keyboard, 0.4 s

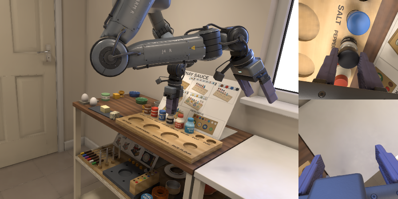R 370 158 717, 61 79 9, 25 -9 -96, 94. L 141 354 1082, 0 100 0, 67 0 75, 36. Base. Camera 453, 2 27 96, 100 -9 0

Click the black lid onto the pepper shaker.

L> d1 f4 x12
